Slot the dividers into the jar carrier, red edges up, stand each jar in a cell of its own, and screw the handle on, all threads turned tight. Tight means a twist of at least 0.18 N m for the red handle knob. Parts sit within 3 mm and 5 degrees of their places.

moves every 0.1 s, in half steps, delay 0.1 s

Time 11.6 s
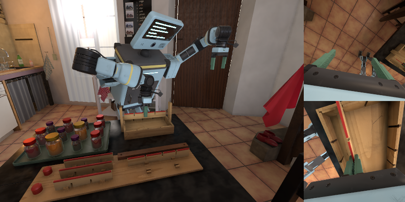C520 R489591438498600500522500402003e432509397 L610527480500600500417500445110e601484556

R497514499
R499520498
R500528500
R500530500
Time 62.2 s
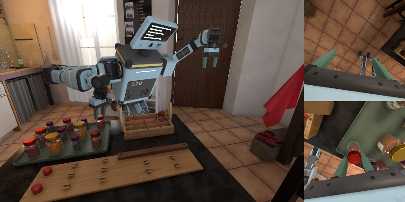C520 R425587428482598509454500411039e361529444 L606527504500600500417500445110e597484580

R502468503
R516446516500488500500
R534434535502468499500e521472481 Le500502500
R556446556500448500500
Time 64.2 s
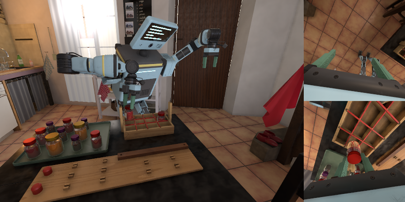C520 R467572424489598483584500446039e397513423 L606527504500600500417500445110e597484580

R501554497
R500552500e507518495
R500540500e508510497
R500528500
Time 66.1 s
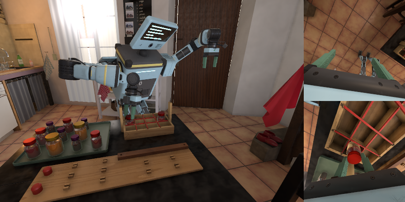C520 R468586424489598482584500446039e399519422 L606527504500600500417500445110e597484580

hold
hold
R500496500
R498478501
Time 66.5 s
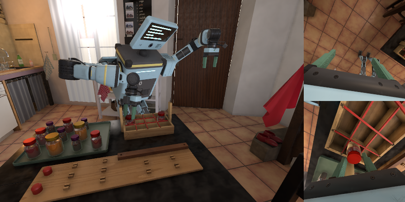C520 R468586424489598482584499446047e399519422 L606527504500600500417500445110e597484580

R491460511
R465454537503502498500
R438460558507506495500
R412486559509508496500
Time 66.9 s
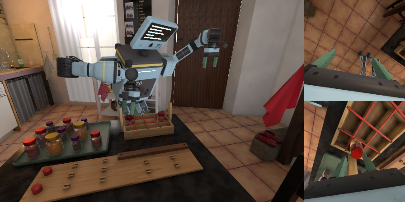C520 R464579427490598483584499446047e394517423 L606527503500600500417500445110e597484580

R393510542511510495500
R384520508511510495500
R382520477510510493500
R385520463510508493500
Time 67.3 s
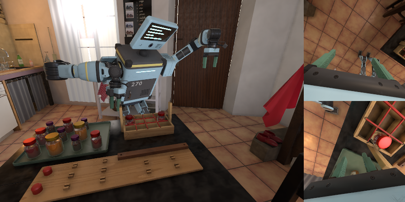C520 R442579435493599490580500440047e369524437 L606527504500600500417500445110e597484580

R382518460508508494500
R385518460507508495500e439544601 Le500500500
R393518462507508495500e459538582
R418514469507506495500e473528560
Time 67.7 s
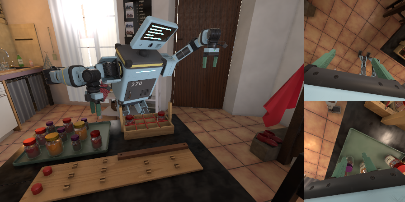C520 R417583426498600497576499435047e349534461 L606527504500600500417500445110e597484580

R443508481504504499500
R473502489500502500500
hold
hold
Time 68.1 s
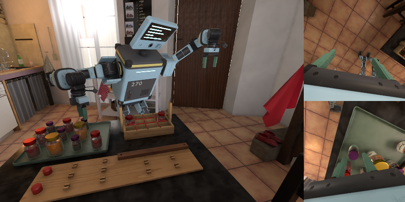C520 R404585422500600500574500433047e345538470 L606527504500600500417500445110e597484580

hold
hold
R502510503
R503520505
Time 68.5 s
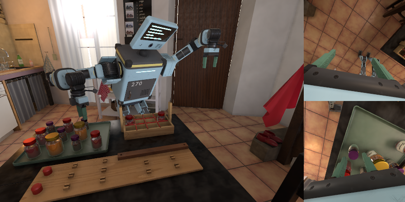C520 R404585422500600500574500433047e345538470 L606527504500600500417500445110e597484580

R501524504
R499522503501500502460
R500514500500500500460
R500504500500500500460
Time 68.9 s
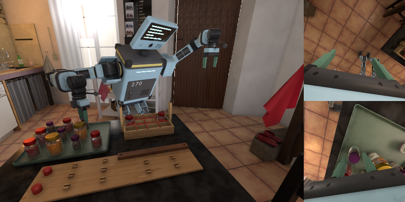C520 R405589422500600500574500433043e345538471 L606527504500600500417500445110e597484580

R500500500500500500469
R502496499
R504478499
R514456503500498500500
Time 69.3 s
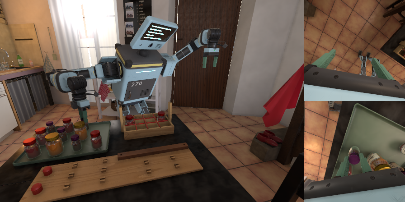C520 R405590422500600500574500433030e345538471 L606527504500600500417500445110e597484580

R550452512500488500500
R586458523500478500500
R609470527500472500500
R617482528502468499500
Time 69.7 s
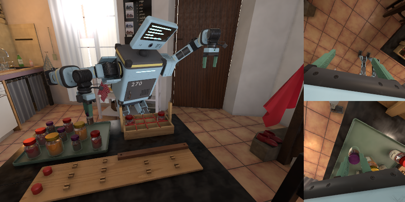C520 R415581425500600500580500440030e349534463 L606526504500600500417500445110e597484580

R620486529502466499500
R620486529500468500500e585454405
R623486529499470498500e602446408
R621486528499472498500e613448417
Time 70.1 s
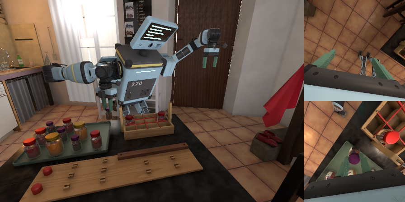C520 R440577432499600500592501461030e365526441 L606526503500600501417500445110e597484580

R620488526502472499500e618456428
R622486525501470497500e629462440
R621486523499470498500e631468453
R621488523499468498500e630470466
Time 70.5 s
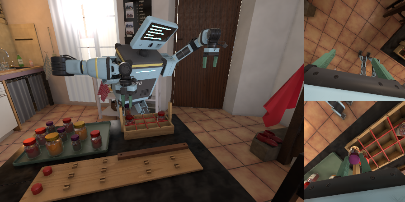C520 R466574438499600500598501482030e391515425 L606526503500600500417500445110e597484580

R621486523502468499500
R621486523502470499500
R618488523499470498500
R610490521499472498500e613488509
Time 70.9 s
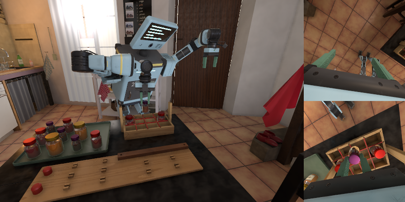C520 R493572444499600501600501506030e420510420 L606527504500600501417500445110e597484580

R581502515499480498500
R546514507499488498500
R518512502
R504504499502498499500
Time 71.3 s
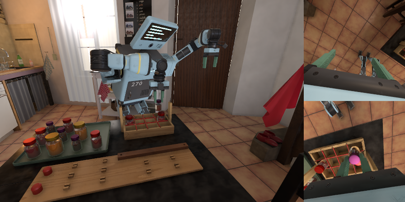C520 R510572448499600500598501521030e439510422 L606527504500600501417500445110e597484580

hold
hold
R498514501
R497532502
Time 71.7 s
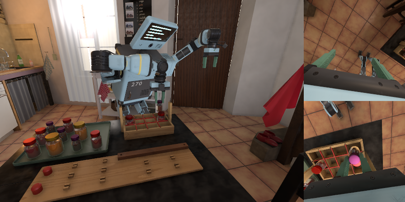C520 R511573448500600501597500522030e439511421 L606527504500600500417500445110e597484580

R497548502
R498554501
R500550500
R500540500
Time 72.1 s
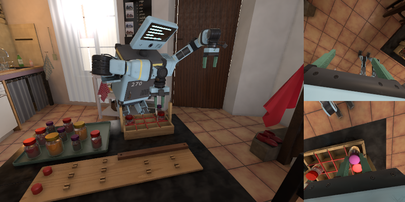C520 R511582448500600501598500522030e440516421 L606527504500600500417500445110e597484580

R500530500
R500520500
R500510500
hold
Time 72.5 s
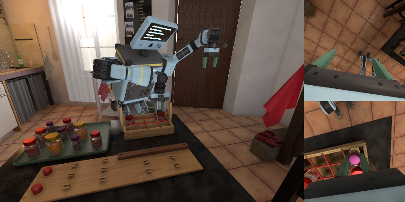C520 R511589448500600501598500522030e441520420 L606527504500600500417500445110e597484580

hold
hold
R500500500
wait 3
R500500500500500500510
R500500500500500500508
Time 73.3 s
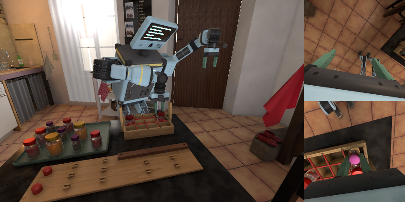C520 R511589448500600501598500522030e441520420 L606527504500600500417500445110e597484580

hold
hold
R499492498
R498472497
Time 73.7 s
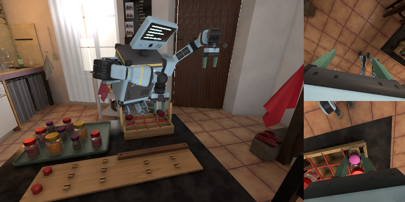C520 R511589448500600501598500522038e441520420 L606527504500600500417500445110e597484580

R488454489500506500500
R464448466500522500500
R440456442500536500509
R423478424500544500500e404488496
